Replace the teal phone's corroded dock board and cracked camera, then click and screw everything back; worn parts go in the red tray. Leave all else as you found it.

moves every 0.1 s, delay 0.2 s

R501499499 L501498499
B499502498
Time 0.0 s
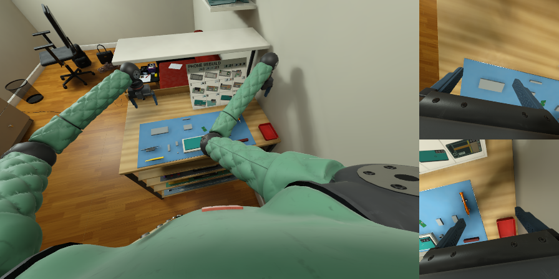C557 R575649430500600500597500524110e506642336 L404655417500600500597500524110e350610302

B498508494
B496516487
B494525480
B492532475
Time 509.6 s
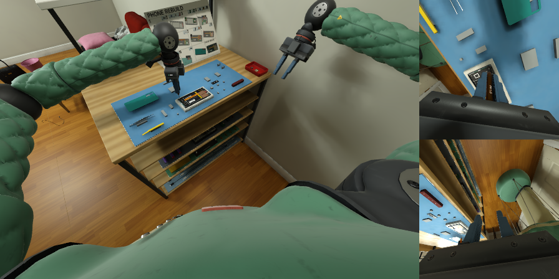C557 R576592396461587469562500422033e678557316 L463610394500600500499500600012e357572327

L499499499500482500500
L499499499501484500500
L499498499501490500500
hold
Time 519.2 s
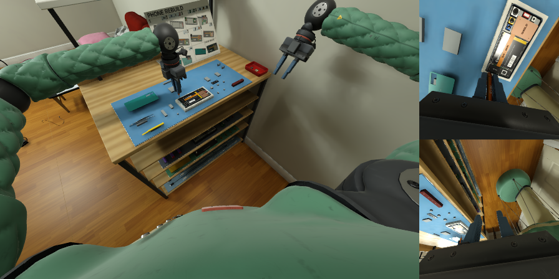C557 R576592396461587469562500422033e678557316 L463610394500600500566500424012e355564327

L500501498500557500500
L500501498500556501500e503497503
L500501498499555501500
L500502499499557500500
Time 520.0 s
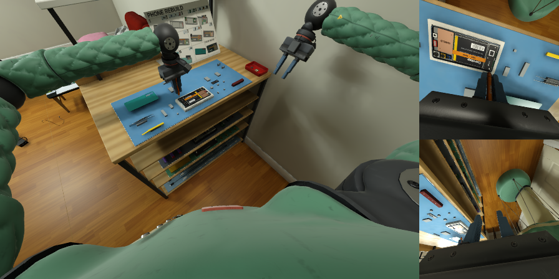C557 R576592396461587469562500422033e678557316 L463610394500600500418500443012e355560328

L500500499500556500500
L500500499500555500500
L499500498501555500500e504499503
L499500498500552499500
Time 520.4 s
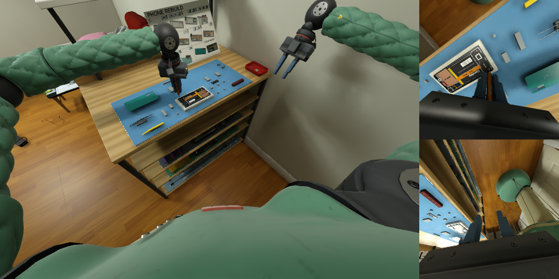C557 R576592396461587469562500422033e678557316 L463610394500600500402500522012e355559328

L499500499500540500500
L499500499500524500500
L499500499500510500500
hold
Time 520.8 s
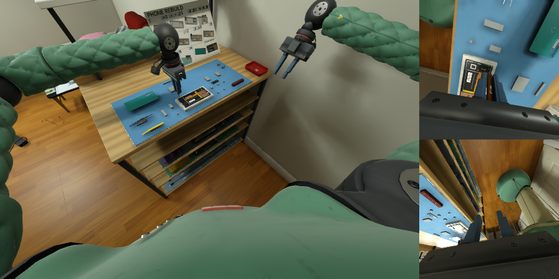C557 R576592396461587469562500422033e678557316 L463610394500600500436500577012e355558328

hold
L500499499500496500500
L500497499500489500500e505499504
L499497499501472500500
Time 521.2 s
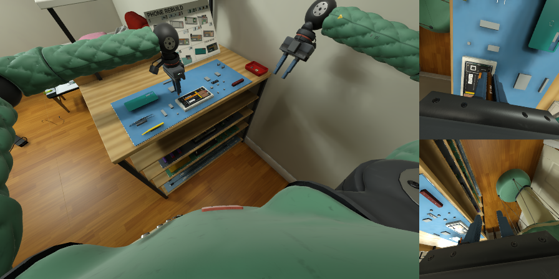C557 R576592396461587469562500422033e678557316 L463610394500600500440500580012e355558328

L499497499501455500500
L499499498500446500500e504503503
L499499499500446500500
L500498499500444500500
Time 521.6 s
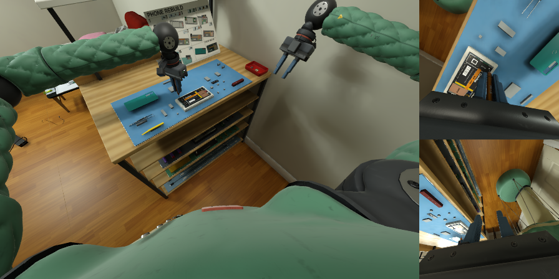C557 R576592396461587469562500422033e678557316 L463610394500600500409500542012e355558327

L500498499500444500500
L499499499500445500500e506504504
L499499499500445500500
L499498498500446500500
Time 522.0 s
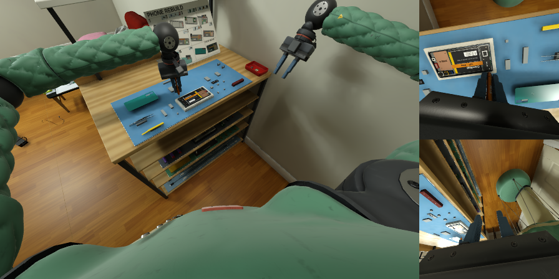C557 R576592396461587469562500422033e678557316 L463610394500600500408500460012e355560327

L499499498500445500500e504504503
L499498499500445500500
L500498499500445500500
L500498498500444500500
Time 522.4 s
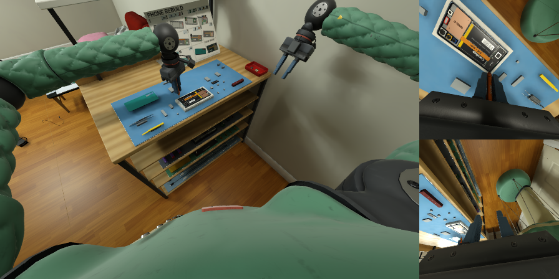C557 R576592396461587469562500422033e678557316 L463610394500600500466500406012e355560327

L499499498500445500500e505506503
L499499499500445500500
L499498499500445500500e506504504
L500499499500445500500
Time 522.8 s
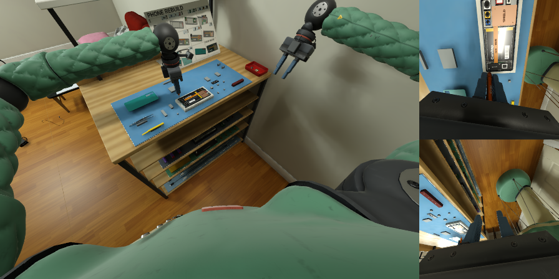C557 R576592396461587469562500422033e678557316 L463610393500600500547500412012e355563327

L500498499500446500500
L500499498500445500500e503506502
L499499498500445500500
L499499499500446500500
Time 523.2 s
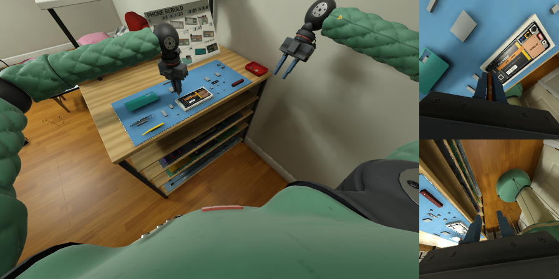C557 R576592396461587469562500422033e678557316 L463610394500600500597500475012e356565327

L500499499500445500500e505507503
L500498499500445500500
L500498499501445500500
L499499499501445500500e504506502
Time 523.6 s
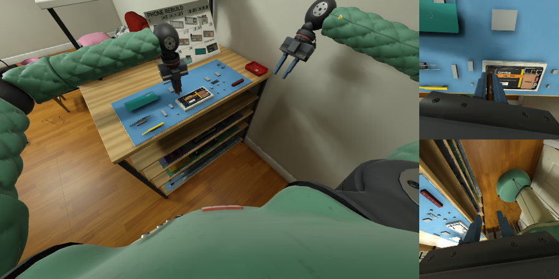C557 R576592396461587469562500422033e678557316 L463610394500600499584500555012e356566327

L499499499500444500500
L499498499500445500500
L500499499500449500500e505507503
L500498499500464500500
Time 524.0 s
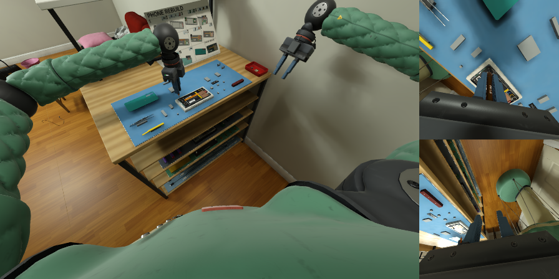C557 R576592396461587469562500422033e678557316 L463610394500600500516500599012e356569327

L499498499500482500500
L499499498501494500500
L499499498
L499498499500500500500
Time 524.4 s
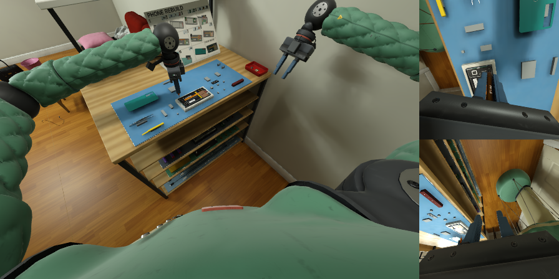C557 R576592396461587469562500422033e678557316 L463610394500600500471500596012e356570327

hold
L500499499
L500501499500501500500
L499502499500505500500
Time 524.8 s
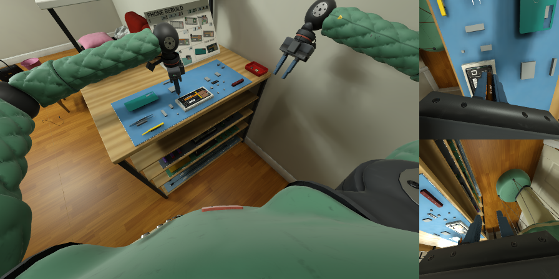C557 R576592396461587469562500422033e678557316 L463610394500600500471500596012e356570327

L499501499500524500500
L499501498500544500500e502498502
L499501499500553500500
L499501499500555500500
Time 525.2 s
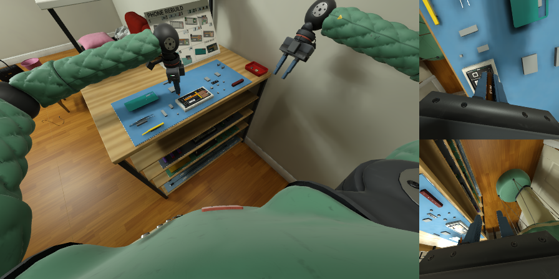C557 R576592396461587469562500422033e678557316 L463611394500600500496500600012e356570327

L499501499500556500500e504495504
L499501499500556500500
L499501499500555500500
L499501499501555500500e502497502
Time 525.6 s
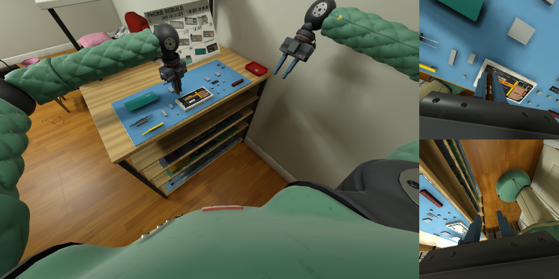C557 R576592396461587469562500422033e678557316 L463611394500600499570500571012e356567328

L499501499501556500500
L499501499501556500500
L499501499500555500500e503496503
L499501499500556500500
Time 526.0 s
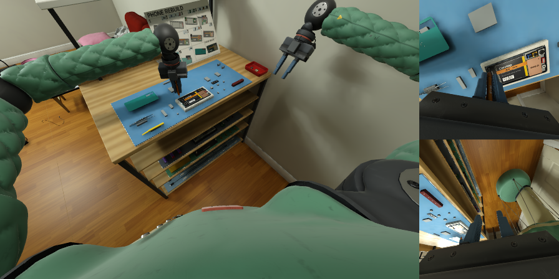C557 R576592396461587469562500422033e678557316 L463611394500600500600500497012e356565328

L499501499500557500500
L499501499501555500500
L499501499501555500500e504498503
L499501500501556500500
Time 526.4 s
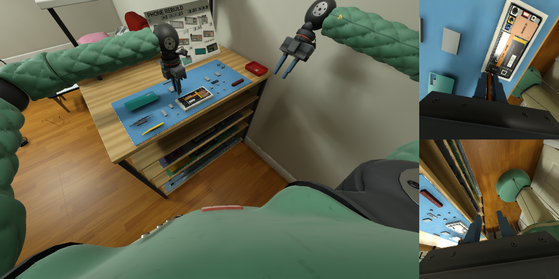C557 R576592396461587469562500422033e678557316 L463610394500600500565500424012e355563328

L499501500500555500500
L499501499500555500500e505498504
L499501499501556500500
L499501499501555500500
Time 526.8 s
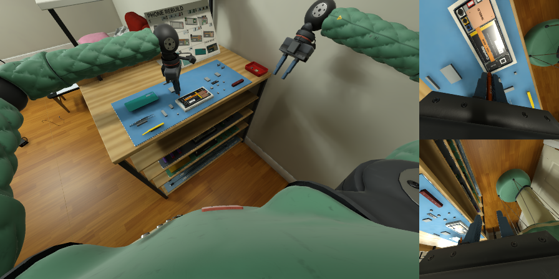C557 R576592396461587469562500422033e678557316 L463611394500600499488499401012e355562328

L499501499501555500500e505498504
L499501499501556500500
L499501499501555500500
L499501499501556500500
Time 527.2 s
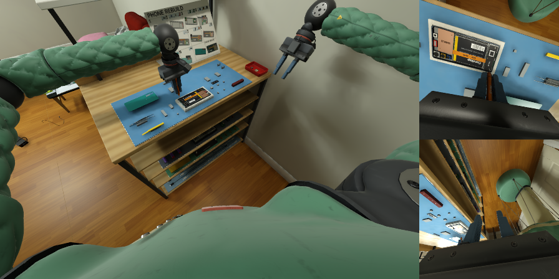C557 R576592396461587469562500422033e678557316 L463611394500600500418500442012e355560328

L500501500500556500500e505498504
L500501500500555500500
L500501499501555500500
L499501498501554500500
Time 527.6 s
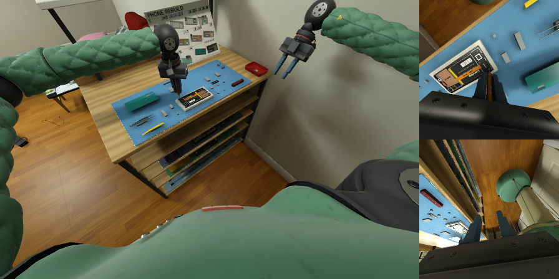C557 R576592396461587469562500422033e678558316 L463611394500600499402500520012e355559328

L499501499500540500500e502500502
L499501499500524500500
L499501499500511500500
hold
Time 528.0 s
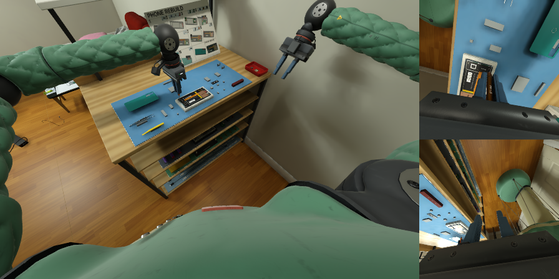C557 R576592396461587469562500422033e678557316 L463611394500600500436500577012e355558328

hold
L499499499500496500500
L499497499500489500500
L499497499501472500500
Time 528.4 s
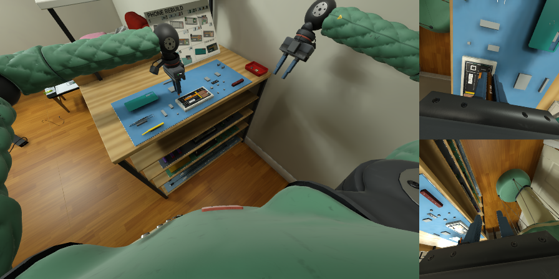C557 R576592396461587469562500422033e678557316 L463611394500600500440500580012e355557328

L500497498501454500500e504502503
L500498498500446500500
L499498499500445500500
L499499499500445500500e504503503
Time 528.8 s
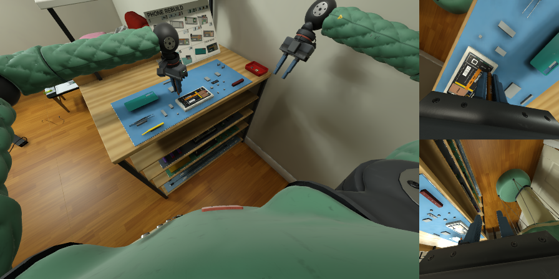C557 R576592396461587469562500422033e678557316 L463610394500600500409500541012e355557327

L499499499500445500500
L499498499500445500500
L499499499500445500500
L499499499500444500500e504503503
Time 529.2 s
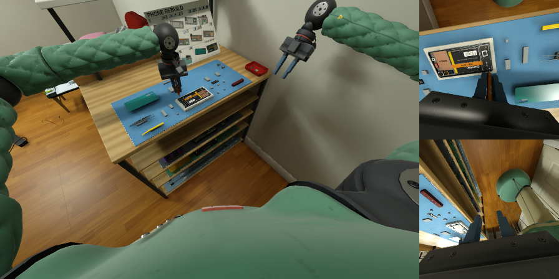C557 R576592396461587469562500422033e678557316 L463610394500600500408500461012e355558327

L500499498500444500500
L500498498500445500500
L499499498500445500500
L499498499500445500500e504504503
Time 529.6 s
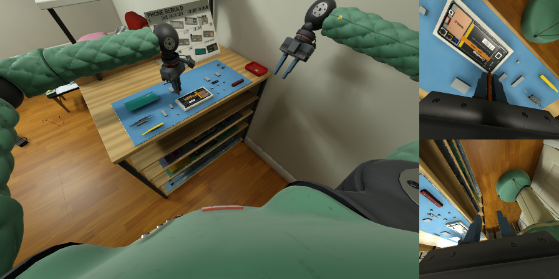C557 R576592396461587469562500422033e678557316 L463610394500600500467500406012e355560327

L500499499500445500500
L500498499500445500500
L499499499500444500500e506506504
L499499499500446500500
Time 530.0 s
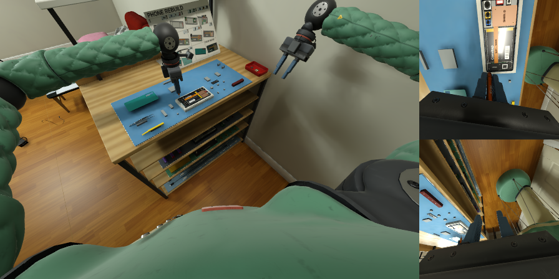C557 R576592396461587469562500422033e678557316 L463610394500600500547500412012e355561327

L500498498500445500500e503505502
L500498498500445500500
L499498499500445500500
L499499499500445500500e503505502
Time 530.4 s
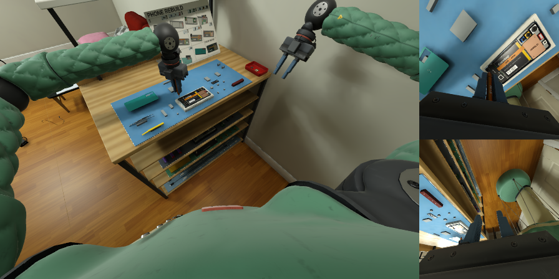C557 R576592396461587469562500422033e678557316 L463610394500600500597500475012e355563327

L500499499500444500500
L500499499500444500500
L500499499500446500500
L499499499501445500500e505506503
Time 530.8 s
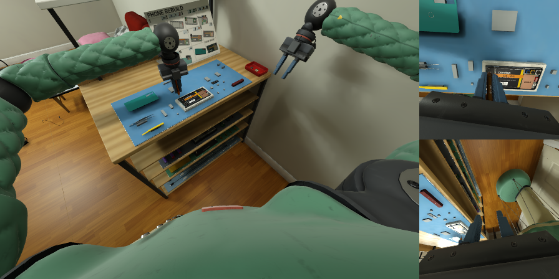C557 R576592396461587469562500422033e678557316 L463610394500600499584501555012e356564327

L499498499501445500500
L499498498500444500500e505505503
L500498498500448500500
L500499499500465500500
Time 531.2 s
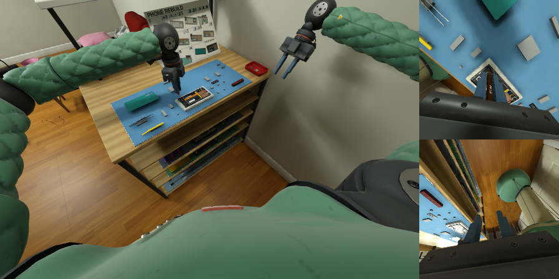C557 R576592396461587469562500422033e678557316 L463610394500600500516500599012e356567327

L499499499500481500500
hold
hold
hold
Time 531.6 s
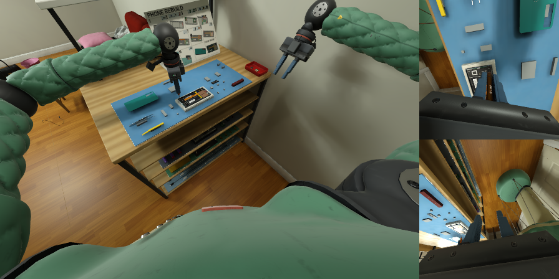C557 R576592396461587469562500422033e678557316 L463610394500600499471500596012e356569327

L500501499
L500502499501505500500
L499501499500525500500
L499501499500545499500e502497502
L499501499500553499500
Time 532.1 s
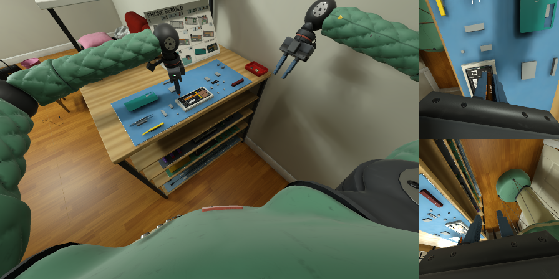C557 R576592396461587469562500422033e678557316 L463611394500600500474500596012e356569327

L499501499501555500500
L499501499500556500500e503497503
L499501499500555500500
L499501499500556500500
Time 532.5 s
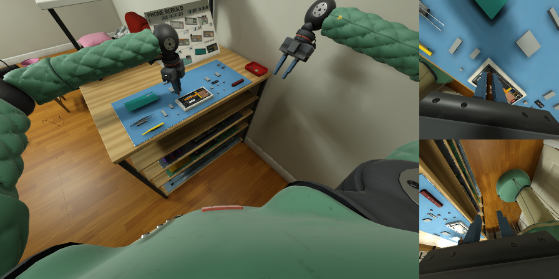C557 R576592396461587469562500422033e678557316 L463611394500600500545500589012e356567327

L499501499501557500500e502497502
L499501499501556500500
L499501499500555500500
L499501499500555500500e503497503
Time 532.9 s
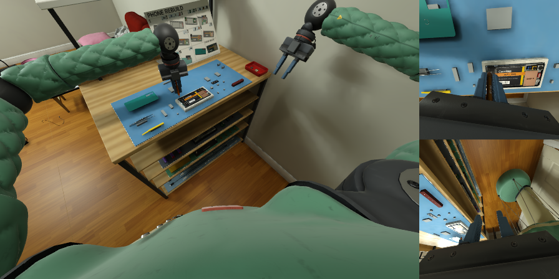C557 R576592396461587469562500422033e678557316 L463611394500600499596500527012e355565327

L499501499500555500500
L499501499500555500500
L499501499500557500500
L499501499501557500500e502498502
